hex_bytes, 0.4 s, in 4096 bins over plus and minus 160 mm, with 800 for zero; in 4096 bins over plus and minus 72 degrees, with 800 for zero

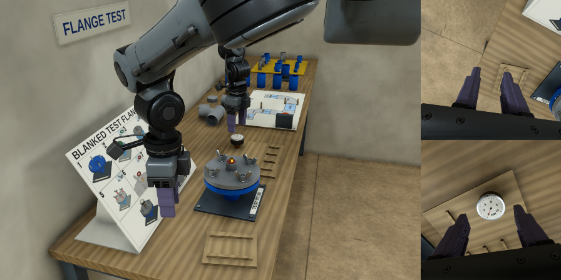R 84 535 1161, 0 100 0, 55 0 84, 68. L -92 423 551, 1 100 0, 7 0 100, 33. Base. Camera 636, -1 45 89, 100 3 0

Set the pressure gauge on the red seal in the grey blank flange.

7FF80184E8008008004647FD7FB7FC7FF8017FBA68800800800
